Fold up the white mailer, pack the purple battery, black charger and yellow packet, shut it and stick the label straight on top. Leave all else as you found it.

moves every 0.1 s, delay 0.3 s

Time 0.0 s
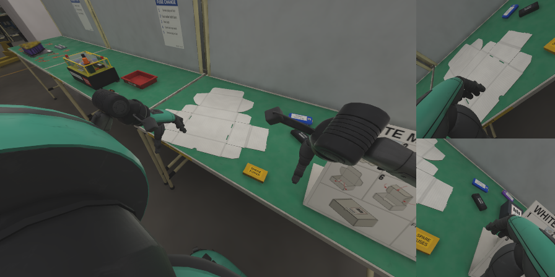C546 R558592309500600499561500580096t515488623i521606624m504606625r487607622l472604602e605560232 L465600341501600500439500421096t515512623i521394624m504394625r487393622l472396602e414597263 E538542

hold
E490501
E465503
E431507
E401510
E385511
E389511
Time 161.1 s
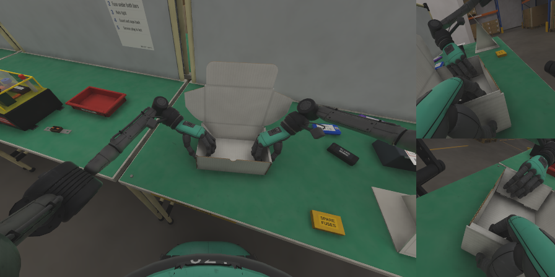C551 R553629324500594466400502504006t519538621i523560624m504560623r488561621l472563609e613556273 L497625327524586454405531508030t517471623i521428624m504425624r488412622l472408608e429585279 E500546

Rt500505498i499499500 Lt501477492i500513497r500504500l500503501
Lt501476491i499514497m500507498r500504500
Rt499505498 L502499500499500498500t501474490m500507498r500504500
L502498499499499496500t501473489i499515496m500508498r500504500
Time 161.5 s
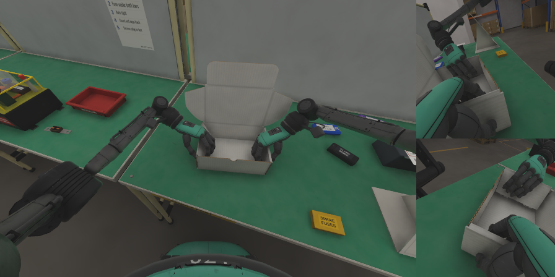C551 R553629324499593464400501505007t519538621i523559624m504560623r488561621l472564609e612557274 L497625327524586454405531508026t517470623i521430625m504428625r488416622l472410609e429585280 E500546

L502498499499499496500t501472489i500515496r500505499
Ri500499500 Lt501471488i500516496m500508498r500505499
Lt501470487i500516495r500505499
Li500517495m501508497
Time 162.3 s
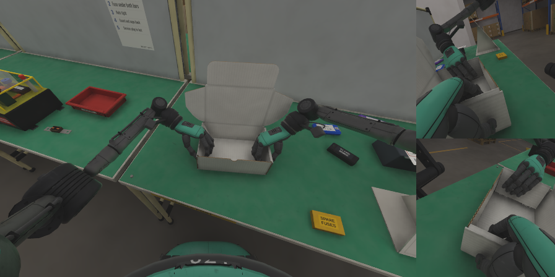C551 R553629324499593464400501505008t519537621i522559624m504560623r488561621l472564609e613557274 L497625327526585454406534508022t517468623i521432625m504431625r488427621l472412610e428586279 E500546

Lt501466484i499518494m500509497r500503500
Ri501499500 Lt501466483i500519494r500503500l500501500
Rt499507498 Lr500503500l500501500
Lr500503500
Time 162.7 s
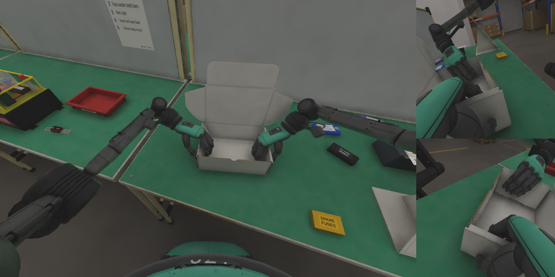C551 R553629324499593464400501505008t518537621i522559624m504560623r488561621l472564609e613557274 L497625327526585454406533508020t517467623i520433625m504432625r488430621l472413610e428586279 E500546

Lt501468484r500503500l500501500
Rt499508498i499500500 Lm500507497r500503499
Lr500504499
Ll500501500
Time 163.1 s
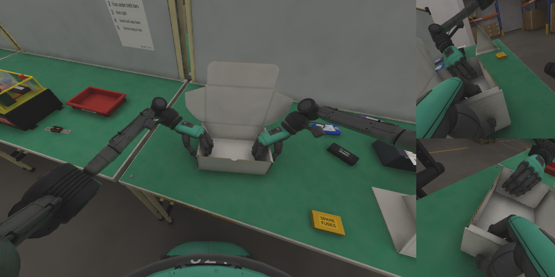C551 R553629324499593464400501505008t518537621i523559624m504560623r488561621l472564609e613557274 L497625327526585454406533508018t517466622i521434625m504433625r488433621l472415610e428586279 E500546

L503500501499499500500t500478491i500511496m500504498r500502500
Rt499508497 L504502502499499506500t500495499i500502500m500501500r501500500l500499500
L505505502500499512500t500501500i500499500m500499500r500499500
L505506502500499515500i500498500m500498500r500498500l500498500
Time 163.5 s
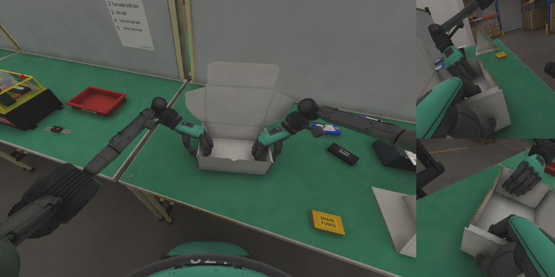C551 R553629324499593464400501505008t518537622i522559624m504560623r488561621l472564609e613557274 L497625327526585454406533508017t517466622i521434625m504434625r488434621l472416610e428586279 E500546

L504507501500499516500t501499499i500497500m500497500r500497500
L504508501501500516500t500499499i500497500r500498500
L503508501501500516500t499498499
Rt501507497i500499499 L503503501500500518500i500499500m500499500l500501500
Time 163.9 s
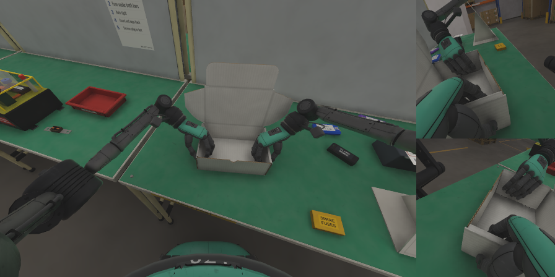C551 R553630324499593464400501505008t517537622i522560625m504560623r488561621l472564609e612557274 L497626327514588455402519508023t517471624i521434625m504432625r488432621l472415610e429584281 E500546

L503499501500500518500t497504501i500504500r500499500l500502500
L503498501500500513500l500503499
L502498500500500507500i500505500l500503499
Lt499501500i500505500m500499500r500499500l500503500
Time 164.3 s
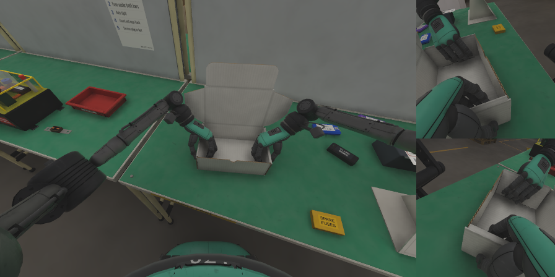C551 R553630324500593464400501504007t517537622i522560624m504560623r488561621l472564609e612557274 L498628328493590457400496508027t518473623i521431625m504430625r488429621l472414610e432581284 E500546

Rt501506497 L498500500500500499500t500498500i500501500l500506500
Rt501505497 L496500500499500492500t501481495i500509497m500504499r500502500l500511500
L495499500499500486500t503466488i500517493m500509497r500504500l500515500
Ri500498500 L495498500499500482500t505461483i499523491m500511497r500505499
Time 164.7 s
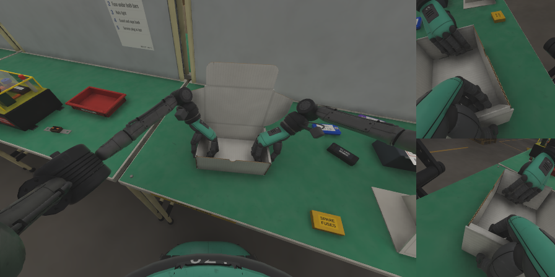C551 R553630324500593464400501504007t518538621i523560624m504560623r488561621l472564609e612557274 L498627328482589457402483508030t515477624i521435626m504429625r488427621l472418609e434579286 E500546

Rt500505498 L497497501499500481500t503469487i499519493m500508498r500504499
L498497501498500481500t503469486i499522491m501508498r500504499l501504500
Rt500506499 L499497501498500481500t503470486i500523491
L499497501498499481500t503467484i499525490m500508498r500503500l500504500
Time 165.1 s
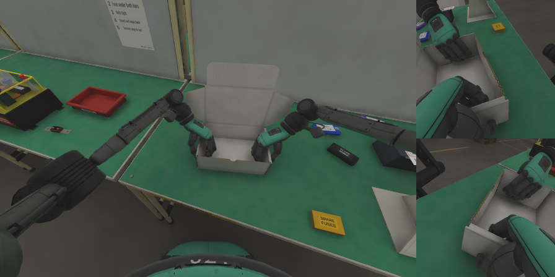C551 R553630324500593464400501505007t518537620i523560624m504560623r488561621l472564609e613557274 L497627328497590456400500508016t516467622i521437625m504434623r488430621l472433609e431582283 E500546

L498497500498499483500t502466483m500507498r500503500l500504500
L499497500498499488500
L500498500498500493500m500504498r500502500l501503499
L499498501498499496500i494523489r500502500
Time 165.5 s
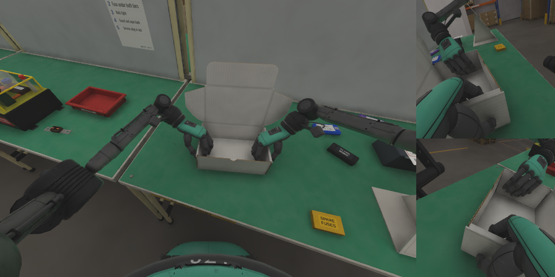C551 R553629324499593464400501505007t518537621i523559624m504560623r488561621l472564609e612557274 L496626328520587455404526508013t518467623i523440625m505438623r488434620l472437609e429585280 E500546

Rt500506498
hold
Lt500466483r500502500l502500500
L500499501499497499500t500476490i499516493m500502499l501500500
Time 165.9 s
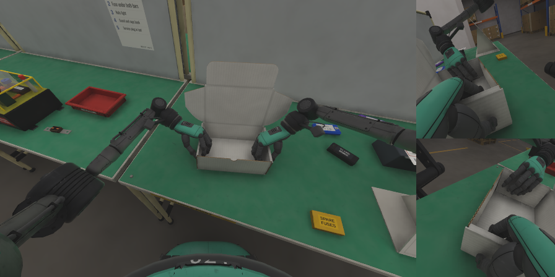C551 R553629324499593464400501505007t518537621i523559624m504560623r488561621l472564609e612557274 L496625328528584454407536509011t519466623i525440625m504440623r488437620l473440609e429586279 E500546

L501500501501497504500t500494498i500504499m500501500r500499500
Ri500499499 L501501502502497508500t501500500i501499500m500499500l499500500
L501502501503497510500t501500500e493496502
L501504500503498512500r500501500
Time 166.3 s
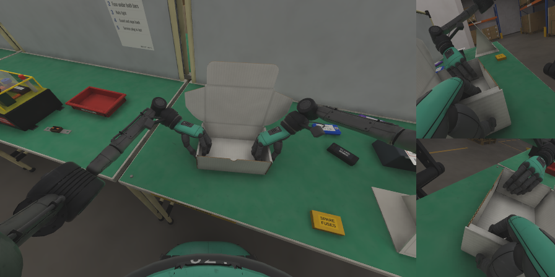C551 R553629324499593464400501505007t518537621i523559624m504560623r488561621l472564609e612557274 L496625328527584453407535509012t517467623i520440625m504440623r488439620l473440609e430586280 E500546

L502505500505499516500r500502500
L502506500505499517500t500498500m500496502r500498501l500500501
L502507499505499516500t498495499i500504499m500498501
Rt501505498 L501506499503499513500t498487497i499507498m500501500r500500501l500501500
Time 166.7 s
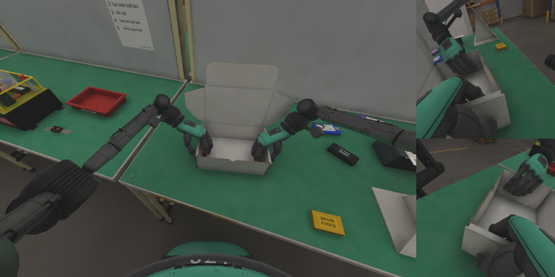C551 R553630324499593464400501505007t518538621i523560624m504560623r488561621l472564609e612557274 L496626328515589458402521508017t517470624i521438626m504438623r488438620l472438609e428584280 E500546

L501504500502500508500t500480493i499511496m500505498r500503499l500504499
Lt500481494m500504499r500502500
Rt501504498 L501502500500500500500t500484495i500508497r500502500
Ri499498500 Lt501479492i500510496m501503499r500502500
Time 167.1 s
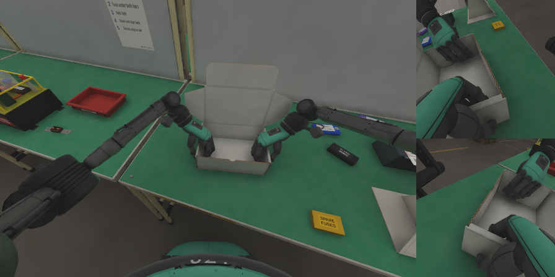C551 R553630324499593464400501504007t518538621i523560624m504560623r488561621l472564609e612557274 L496628328495593464400498508016t517469623i521440625m504436624r488436621l473438610e428582282 E500546

Lt503467484i499517493m501506498r500504499l500503499
Lt504464481i499519492m501507497r500505498
Ri500499500 Lt503465482m500507497l500503499
L502501500499500499500t503467483i498519492m500507498r500504499
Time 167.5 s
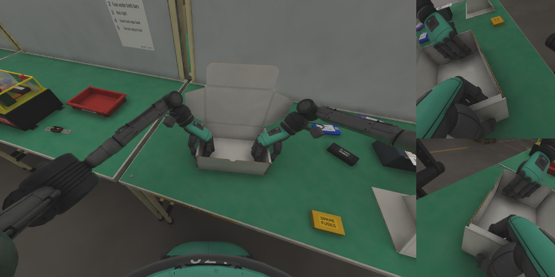C551 R553630324499593464400501505007t518538621i523560624m504560623r488561621l472564609e612557274 L496628328492593465400495508011t517466623i521442624m504439624r488438621l472440609e428582283 E500546

L502504500496500496500m500506498l500503500
L502507501493500495500
Rt502506498 L502510502493499496500l501502500
L502513502494499499500t503466481r500502499l501501500
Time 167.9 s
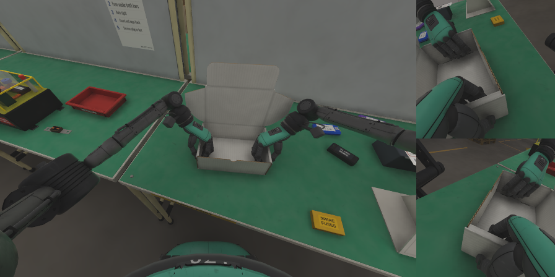C551 R553630324499593464400501505008t518537621i522559624m504559623r488561621l472564609e612557274 L496629328492593465400495508004t518462622i523444624m504442623r488441620l473441608e428582282 E500546

L501516501
L501517501
hold
Rt503507498i501500500
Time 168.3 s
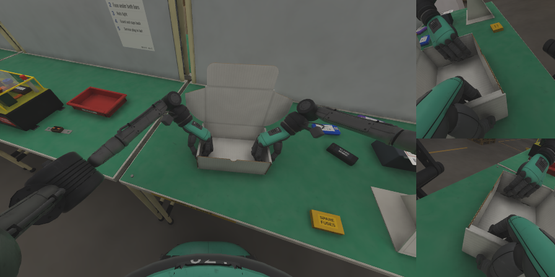C551 R553630325499593464400501505008t517537621i522559624m504559623r488561621l472564609e612557275 L496629329496592460401500510004t517463622i517445624m504444623r488443620l473444609e430582284 E500546

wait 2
Ri500499499 L502514501t501476490i502512495m500503499
Rt504507498 L502511501t500494498i501503499m500501500r500501500
L503509501t500501500i500499500m500499500r500499500l500499500
L503507500t500501500i499498500m500498500r500498500l500498500
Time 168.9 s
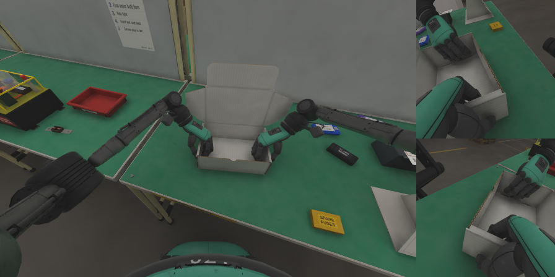C551 R553630325499593464400501505008t517537621i523560625m504560623r488561621l472564609e612557275 L496629329496592461401500510003t518463622i517445624m504444623r487443620l473444609e430582285 E500546

L502503499t499500499i499497500m500497500r500497500l500497500
Ri499499500 L502501499495498501500t499499499i499497500m500497500r500496500l500497500
Rt502507497 L503499500496499507500t498504500i500492501m500492501r500492501l500492500
L504497500497500514500t496502501i504496501m500499502r500500502l499501501
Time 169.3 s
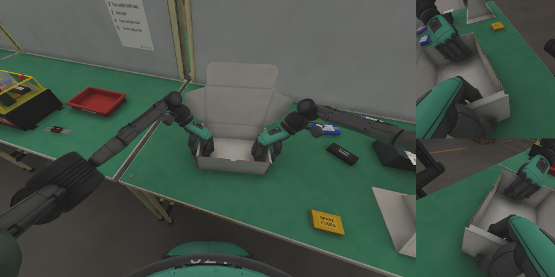C551 R553630324499593464400501505008t519537621i523560624m504560623r488561621l472564609e612557274 L497629329496592460400500509011t519468624i517443624m504442623r487442620l473442609e430582284 E500546

L504497500498500513500i504496501l499504500
L502497500499500508500i503498501m500503501r500498501l500505500
Rm500501500 Lt500498500m500504500l501499500
Ri500498500 L499499500499500500500m500505500
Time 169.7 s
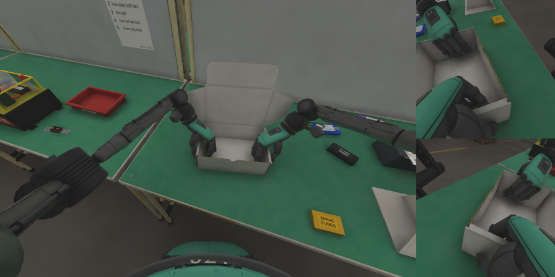C551 R553630324499593464400501505007t519538621i522560624m504560623r488561621l472564609e612557274 L498628328485590458401487508021t516473624i519437625m504437625r487437621l472438609e432580285 E500546

Rt501505498 L498499500499500493500
Rm500499500 L496499500499500487500t501489498i500505499m500501499r500502499l500501500
Ri500498499m500499500 L495499500498500483500t503473491i500514496m500505497r500504499l500502499
Rt500505498 L495499500498500481500t505461482i499521492m500509494r501505498l500503499
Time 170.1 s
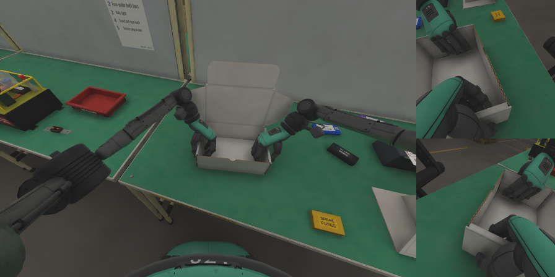C551 R553630324499593464400501505007t519538621i522560625m504560623r488561621l472564609e612557274 L498627328482589457402484508020t514473625i521436626m504441626r487434622l473439610e434579286 E500546

L497498500498500481500t505462481i499518492m500512494r501505499l500503499
L498496501498499481500t505463481i499516493m501511495l500501500
Rt500505499 L498496501498499481500t504464481
L498497501497498482500r500502500l501501500
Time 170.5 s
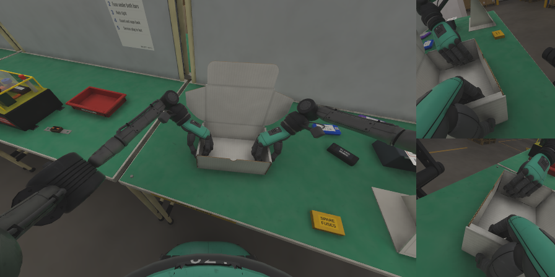C551 R553629324499593464400501505007t519538621i523559624m504560623r488561621l472564609e612557274 L496627328504590456401509509005t515465623i520445623m504444623r488438620l472441609e431582283 E500546

L500497501497498487500i501516492
Rt499506498 L500496502498497491500r500502500
Rt499506498 Lm500507496r500502500
Lt501464481
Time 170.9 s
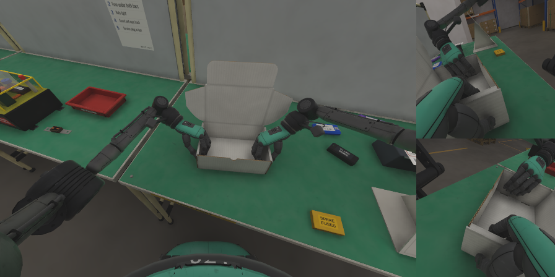C551 R553629324499593463400501505007t519537621i523559624m504559623r488561621l472563609e612557274 L496626328524586454406532511003t516464623i519445624m505447623r488441620l472441609e430585280 E500546

hold
Ri499500500 Lm499506497r500502499
L500498503t500473488i500512495m500505498
Rt498507498 L501499503500495501500t500490497i500504498m500502499r500501500l500501500
L501499503501495507500t500501500i500499500m501499500r500498501l500499500
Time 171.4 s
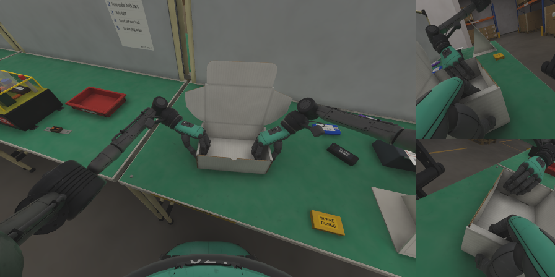C551 R553629324499593463400501505007t519537621i523559624m504559623r488561621l472563609e612557274 L496626328526585453407535512003t517464623i520445624m505447623r488444620l473441609e430585280 E500546

Ri501500500 L502500503502495510500t500501500i500499500m500499500r500497501l500498500e491497500
Rt499506497i501499500 L503502502503495511500t501501499i500498500m500498499r500496500l500497500
L503504500504497513500t501500499i500498500m500498499r500496500l500497500
L503505499505498516500t501500499i500497500r500498500l500497500
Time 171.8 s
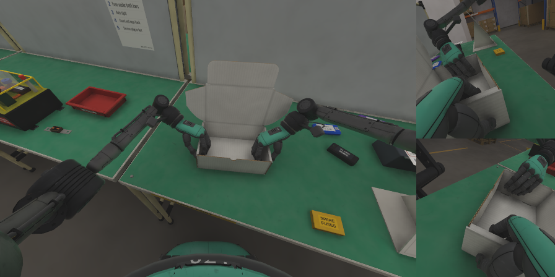C551 R553629324499593464400501505007t518538621i522560624m504560624r488561621l472563609e612557274 L496626328520587456404527510008t516467624i520444624m505445624r488444620l473441609e430585281 E500546

L503506500505499516500t501499499i500498500m501499499
L503505500504500514500i500499500
L502504500502500509500i500501500
Rt501505499 Lt498495500i501499501m498498502r499501501l500502500
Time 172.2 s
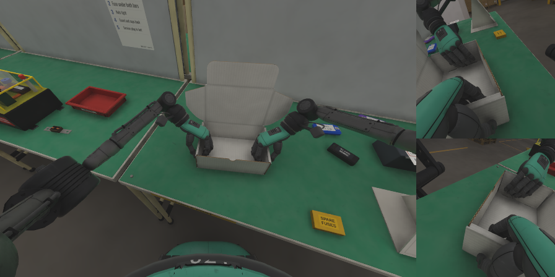C551 R553629324499593464400501505007t517538621i523560625m504560624r488561621l472564609e612557274 L497627329502593462400506508014t517470623i520441624m505442624r488440620l473438609e428583281 E500546

Rt501504499 Lt499485497i501504499m498501501r499503501l500504500
Lt501474491i500510496m499504499
Rt501504498i499498499 L500500500t504463482i499517493m500509496r501505498
Lt504465482r501506498
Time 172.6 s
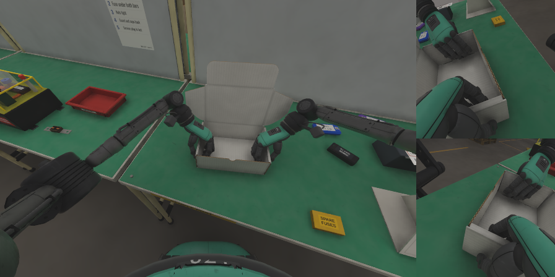C551 R553630324499593464400501504007t517538621i523560625m504560624r488561621l472564609e612557274 L497629329492593465400495508015t517470623i521440625m505440624r488440621l473438609e429581283 E500546

Rt502505498 Lt503467482i499516493m500509496r501506498l500502500
L503500501t503467482r500505498
Ri500498500 L502503501497499497500
L502506502494499495500t504466482l500501500
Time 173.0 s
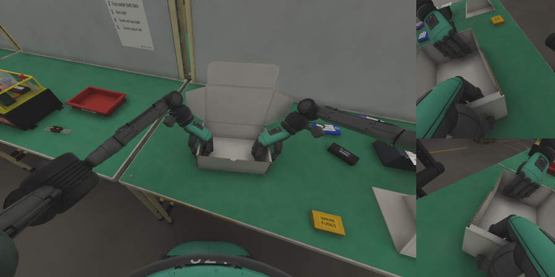C551 R553629324499593464400501505008t517537621i522559624m504560624r488561621l472564609e612557274 L496629328492593465400495508004t517463622i520445623m504443624r488442621l473441609e428582283 E500546

L501509502493499496500m501508497
L501512502494499498500t504465481r501503499
Rt503506498i501499499 L501514502494498499500
L501516501
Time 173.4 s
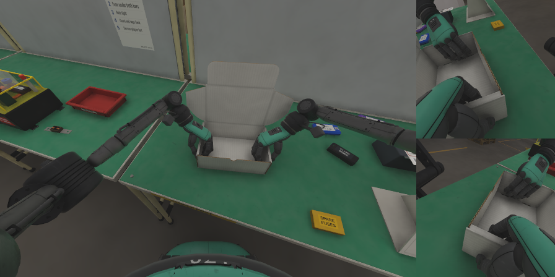C551 R553630324499593464400501505008t517537621i522559624m504560624r488561621l472564609e612557274 L496629329495592461400499509004t516464623i517446623m504445623r487444620l472443609e430582284 E500546

hold
hold
L500516501t502473488i502512495m500505497
Ri499499500 L500517501t500490497i501504499m500502499r500501500
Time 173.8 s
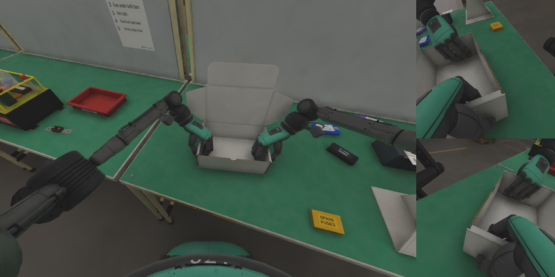C551 R553630325499593464400501505008t518537621i523559624m504560624r488561621l472564609e612557275 L497629330496592462401500511003t517464623i517447623m504446623r488445620l472443609e431581285 E500546

Lt500501500i500499500m500499500r500499500
L500518501t499501500i499498500m500498500r500498500l500498500
Rt503506498 Lt499500499i499497500m500497500r500497500l500497500
R500501501 L498513499t499499499i499497500m500497500r500497500l500496500
R500496505 L497505498i500499500r500497500
R500490508499501500500t502501499i500503500m500504500r500505500l500504500 L497496499492499501500t498500499i500497501m500494501r500494500l500495500
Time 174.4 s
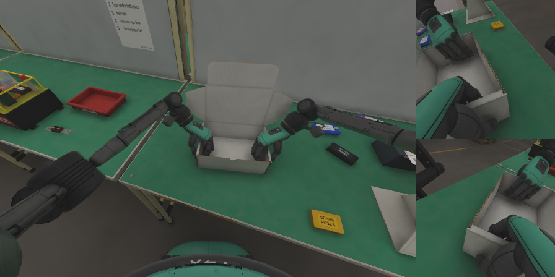C551 R553629324499593463400501505008t518537621i523560624m504560624r488561621l472564609e612557275 L497630330497593463400501510009t518469624i517446623m504445623r488444620l473443609e431582284 E500546

R500483506503502500500t499498501i499505500m500506501r500506500l500505500 L497487499496499501500t498502500i501493502m500492502r500492501l500492500
R499478500508501500500t498497502i499506501 L499480498502499500500t498503501i502492502
R499476496511501500500t496492503i498508501m500506501r500505501l500505501 L500477496507500499500t499505501i502490501m500493501r499493501l500492500
R500476495511500500500t497491503r500503501l500503501 L499477496509500499500t499503501i502493501r499496501l500496500
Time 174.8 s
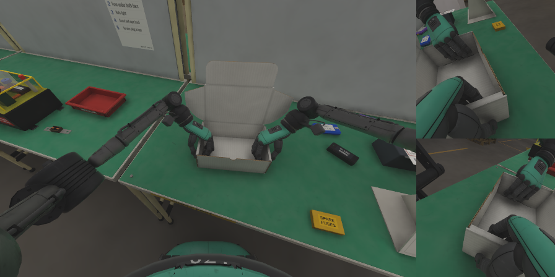C551 R553627325499593463400501505009t520536621i523560624m504560624r488562621l472564609e612556274 L497629329497592461400500509013t517470623i517443623m504441623r488440620l472438609e430582283 E500546

R500477496510500499500t497489501i499507500m500507500r500506500l500506500 L500477498510500499500t499505501i502491501m500494500r500494500l500494500
R499477499510500499500t498495500i501500500m500502500r500501500l501501500 L501477500510500499500t500503501i503496501r500497500l500498500
R498477502511500500500t499492500i500504500m500507500r500506500l501506500 L502477502511500499500t500506500i502495500m500493500r500494500l500495500
R497477503512500499500t500496500i501500500m500501500r500502500l500502500 L503476504512500499500t500502500i501500500m500497500r500498500l500499500e490493500
